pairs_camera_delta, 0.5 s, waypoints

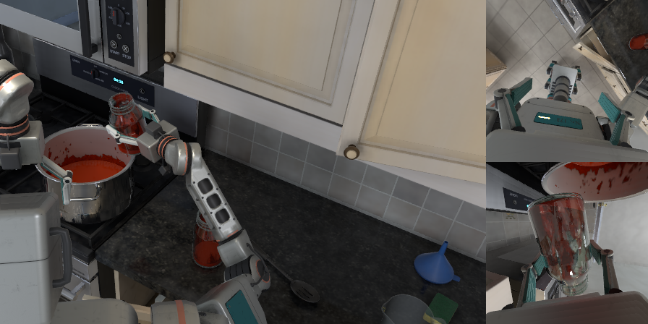R -330 -118 1485, -71 -42 57, -69 57 -45, 95. L -436 82 1057, -10 79 60, 98 -3 20, 144. Camera 2115, 10 -79 -60

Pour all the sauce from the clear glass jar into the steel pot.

R: position x=-8 y=-7 z=-29 rotation rx=+0.2 ry=+0.0 rz=+0.0 grip=-20 | L: position x=+0 y=+0 z=-1
